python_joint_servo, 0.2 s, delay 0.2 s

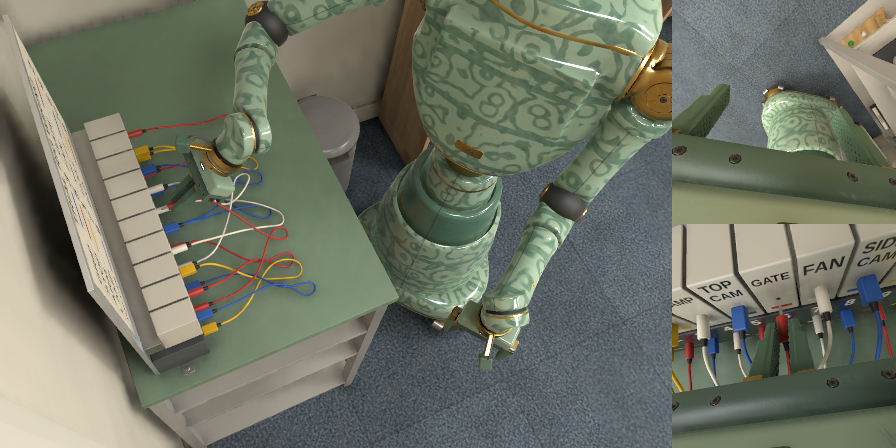R joints 33 49 -32 103 44 -96 95, 554 -431 972, 58 -41 -70, -58 -81 0, 12. L joints 17 -4 -3 90 42 -128 49, 431 198 789, 0 0 -100, 0 -100 0, 110. Torso joints 383. Base. Camera 934 41 2041, -42 -16 -89, -50 87 8
right.servo_j([0.571, 0.864, -0.550, 1.795, 0.764, -1.682, 1.661])
right.gripper.move(0.012)
left.servo_j([0.296, -0.074, -0.060, 1.573, 0.740, -2.239, 0.862])
left.gripper.move(0.110)
torso.move(0.383)
base.move(0.000, 0.000, 0.000)

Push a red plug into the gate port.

right.servo_j([0.579, 0.860, -0.558, 1.768, 0.726, -1.644, 1.644])
right.gripper.move(0.000)
